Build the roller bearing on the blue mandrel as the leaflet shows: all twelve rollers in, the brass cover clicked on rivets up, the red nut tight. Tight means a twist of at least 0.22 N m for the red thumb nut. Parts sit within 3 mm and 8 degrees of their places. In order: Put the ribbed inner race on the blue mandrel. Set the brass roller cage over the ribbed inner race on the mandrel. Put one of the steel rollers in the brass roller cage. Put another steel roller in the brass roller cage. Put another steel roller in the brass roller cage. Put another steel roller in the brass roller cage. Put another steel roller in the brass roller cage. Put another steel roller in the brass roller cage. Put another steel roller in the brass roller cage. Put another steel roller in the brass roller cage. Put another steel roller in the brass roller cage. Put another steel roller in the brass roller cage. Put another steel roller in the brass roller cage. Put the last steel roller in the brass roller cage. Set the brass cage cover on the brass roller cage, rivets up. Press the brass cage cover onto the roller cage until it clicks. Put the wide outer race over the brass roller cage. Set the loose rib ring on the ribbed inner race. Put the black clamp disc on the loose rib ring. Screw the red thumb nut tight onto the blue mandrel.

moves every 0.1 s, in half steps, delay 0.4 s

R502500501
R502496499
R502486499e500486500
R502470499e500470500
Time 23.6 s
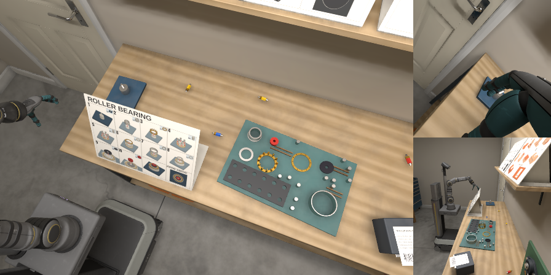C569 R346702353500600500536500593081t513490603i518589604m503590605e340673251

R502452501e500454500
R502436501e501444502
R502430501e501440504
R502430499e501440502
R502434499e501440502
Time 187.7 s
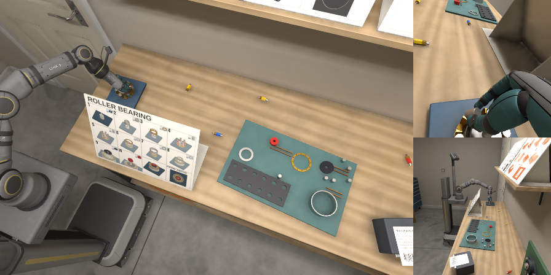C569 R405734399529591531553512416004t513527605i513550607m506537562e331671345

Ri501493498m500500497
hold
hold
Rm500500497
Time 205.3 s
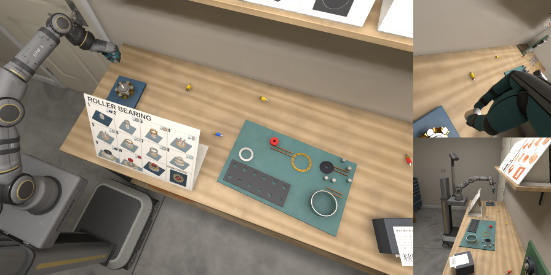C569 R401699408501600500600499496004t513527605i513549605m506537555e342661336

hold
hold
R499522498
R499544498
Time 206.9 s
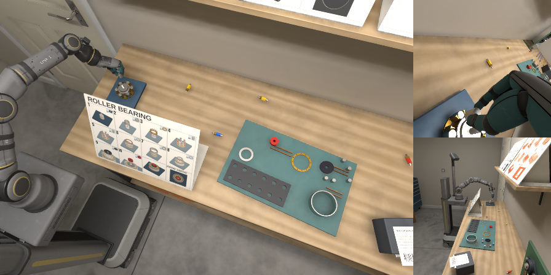C569 R398726408500600500600500496004t513527605i513549605m506537555e336663338

hold
hold
R502506499
R503514500500500503500
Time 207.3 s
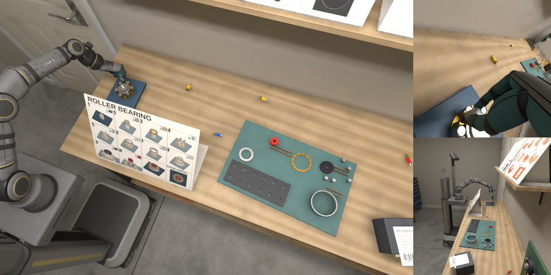C569 R398730408500600500600500496004t513527605i513549605m506537555e336664339

R503520500
R503522500
R503524500
R502524499
hold
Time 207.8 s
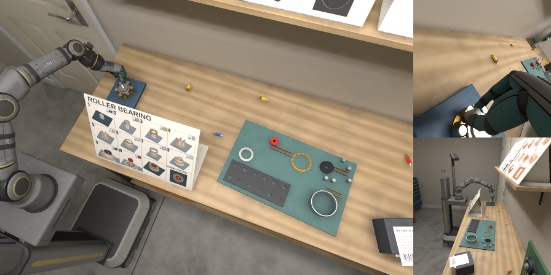C569 R398731408500600500600500496004t513527605i513549605m506537555e336664339

hold
hold
hold
Rt500506498i501494498
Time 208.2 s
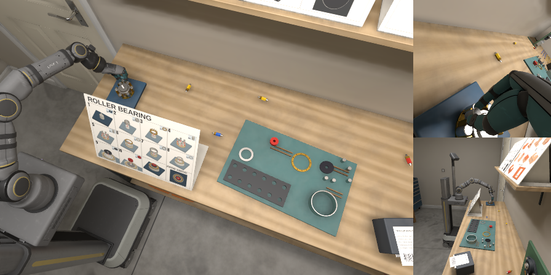C569 R398735408499600500600501496004t513527605i513549605m506537555e336666340

Rt500502500i500498500
R500496500t500499500i500501500
R500492500t500499500i500501500
R500470500t500498500i500502500
R504444499500498500500t500498500i499503500
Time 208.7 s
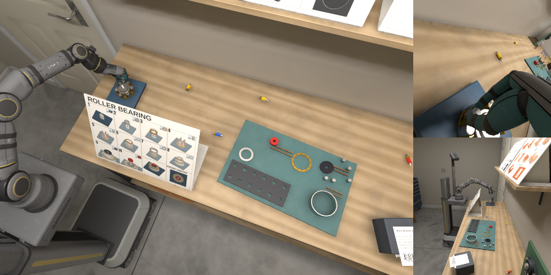C569 R398735408499600500600501496004t513527605i513549605m506537555e336666340

R516406491500490500500t500495500i499506500m500500501
R534384481500480500500i500506500m500499503
R574390460500468500500m500498504
R612412440500460500500t500499500m500498504
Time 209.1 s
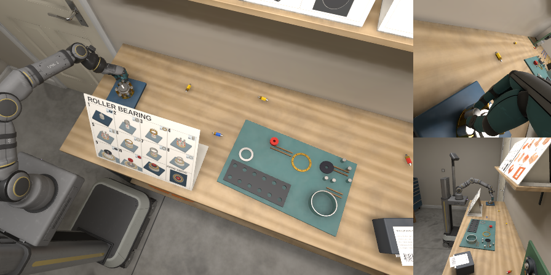C569 R398733408499600500600501496007t512525605i513551606m506537555e336665340

R644442422500454500500
R659462412502454499500m500500502
R658474413502458499500
R647480417502464499500
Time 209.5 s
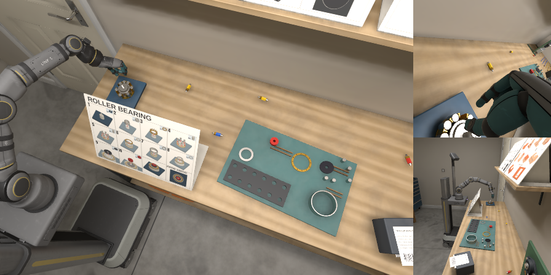C569 R403718405499600500600501506013t512521605i513557606m506536558e340658333

R624484432500476497500m500501501
R596488446
R560492466
Rm499501501
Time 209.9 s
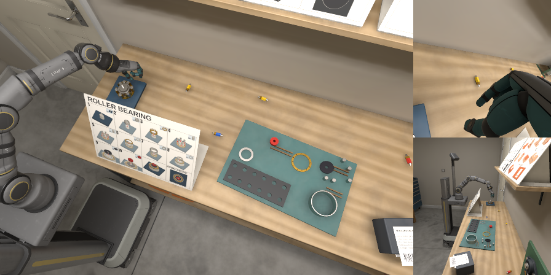C569 R426712393499600500596501529013t512521605i513558606m506535560e351654325

hold
hold
Rm500500501
hold
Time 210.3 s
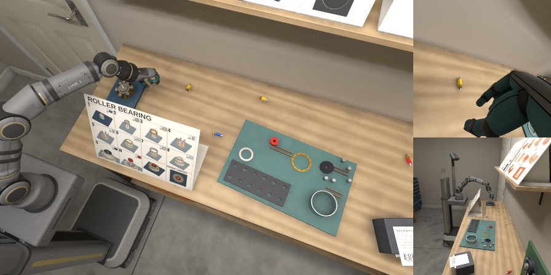C569 R440710385500600500593500536014t512521605i513558606m506536561e358656322

hold
B500496500
B500489500
B500479500
B499470500
B499462500
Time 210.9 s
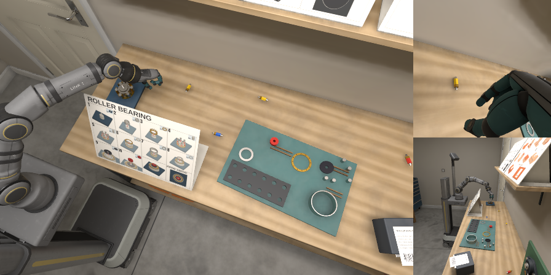C569 R441710384500600500593500536014t512521605i513558606m505536562e358656322

B499454500
B500447500
B499441500
B499435500
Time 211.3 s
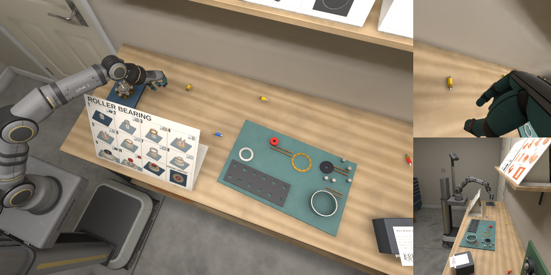C569 R449710381500600500593500536014t512521605i513558606m505536562e368656317

B499430500
B499427500
B499425501
B499423501
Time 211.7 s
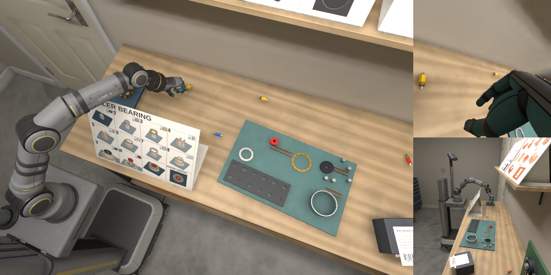C569 R469710373500600500593500536014t512521605i513558606m505536562e389656309

B499422500
B499423500
B499425500
B499428500
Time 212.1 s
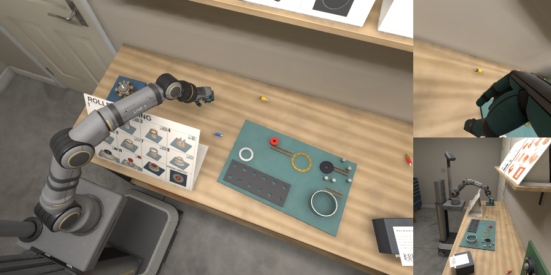C569 R496710362500600500593500536014t512521605i513558606m505536562e416656297

B499432500
B499438500
B499443500
B499450500
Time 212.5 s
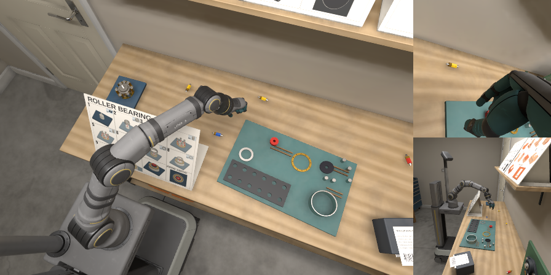C569 R524710350500600500593500536014t512521605i513558606m505536562e444656286

B499457500
B499465500
B500473500
B500482500
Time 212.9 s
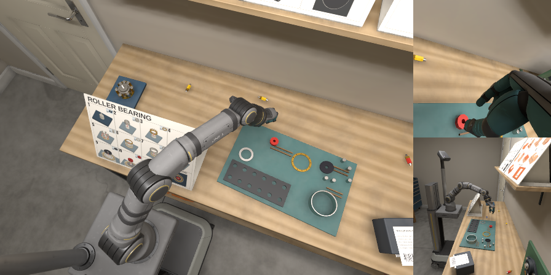C569 R547710341500600500593500536014t512521605i513558606m505536562e466656277

hold
hold
hold
hold
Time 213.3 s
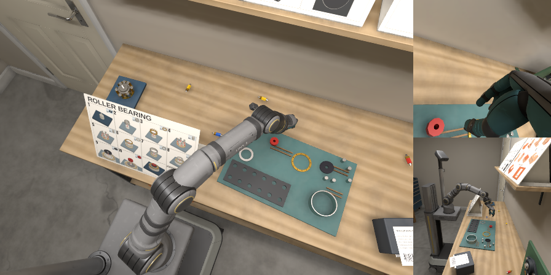C569 R559710335500600500593500536014t512521605i513558606m505536562e477656273

hold
hold
hold
R515508484
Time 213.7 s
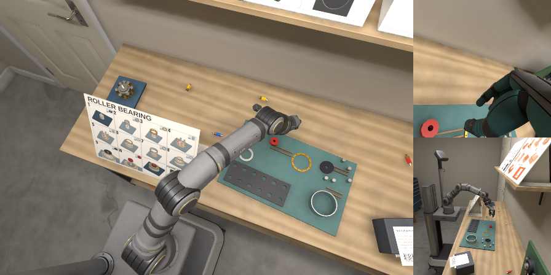C569 R560710335500600500593500536014t512521605i513558606m505536562e477656272

R535516467
R564530439
R587540417
R605548398
R614554387
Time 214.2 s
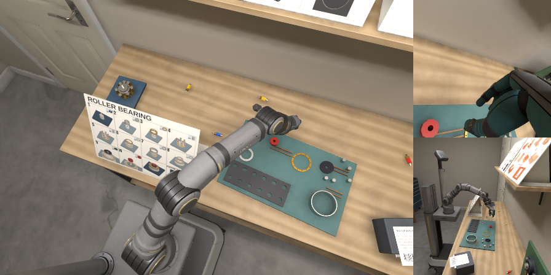C569 R561711334500600500593500537014t512521605i513558606m505536562e478656272

R622558381
R623560380
R619558384
R609554394
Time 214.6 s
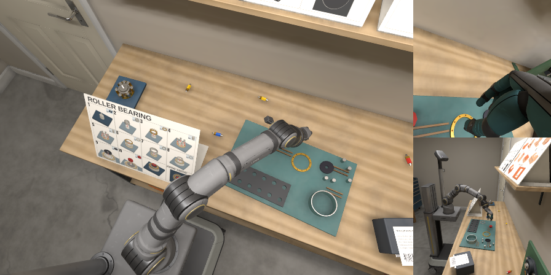C569 R573716323500600500593500537014t512521605i513558606m505536562e485659268

R585548415
R562542438
R538528462
hold
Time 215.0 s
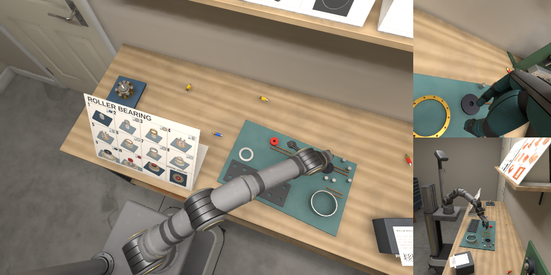C569 R591725305500600500593500537014t512521605i513558606m505536562e497668261

R508506493
hold
hold
hold
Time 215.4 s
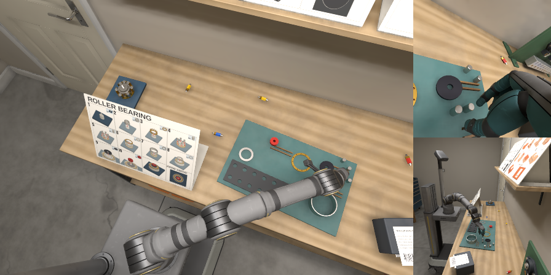C569 R600731295500600500593500537014t512521605i513558606m505536562e503676258

hold
hold
R498498501
hold
hold
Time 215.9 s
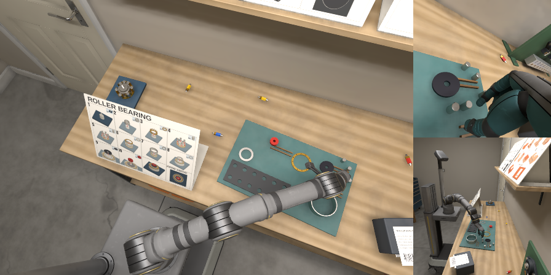C569 R601732295500600500593500536014t512521605i513558606m505536562e503676258

hold
R499518517
R499536530
R499554535
R499556530
R500544518
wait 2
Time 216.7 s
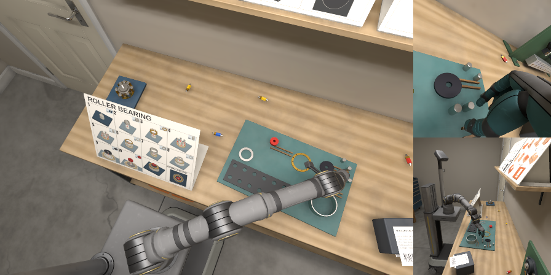C569 R601734297500600500593500536014t512521605i513558606m505536562e504679259

hold
hold
hold
Rt500507500i500494500
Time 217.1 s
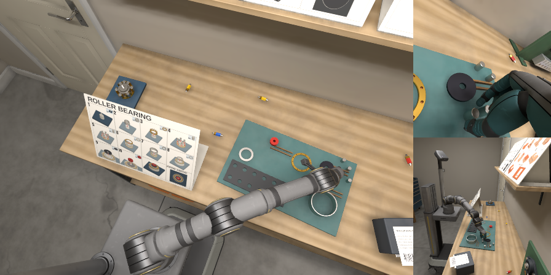C569 R601741300500600500593500536014t512521605i513558606m505536562e505682261

hold
Rt500507500i500493500
Rt500506500i500493500
Rt500506500i500493500
Rt501504499i501496499
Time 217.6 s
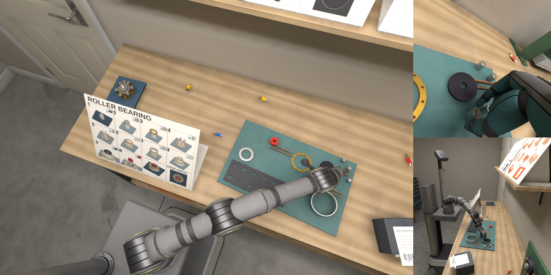C569 R601741300500600500593500536008t512525605i513554606m505536562e505682261

Rt501508497i501492497m500500498
Rm500500497
Rt501511497i502490497
Rm500500497
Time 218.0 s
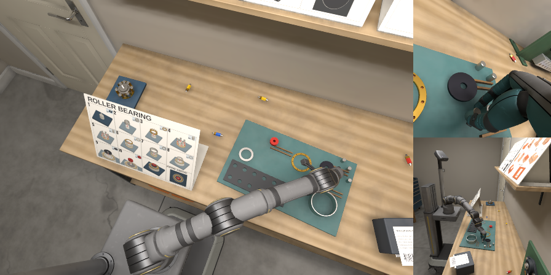C569 R601741300500600500593500536003t512528606i513550607m505536563e505682261

Rm500500497
hold
Rm500500497
hold
